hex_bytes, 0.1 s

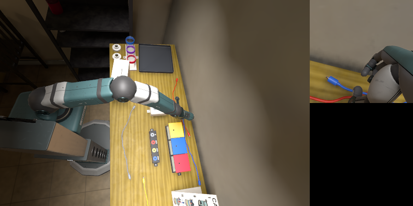R 340 941 319, 5 97 23, 97 1 -25, 14, tips 17 26 106, 18 67 108, 6 43 74. Base. Camera 1818, 13 91 39, 99 -14 0

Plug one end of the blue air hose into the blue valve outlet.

7FC81385E800800800DA6800800800800800800800800800800800800
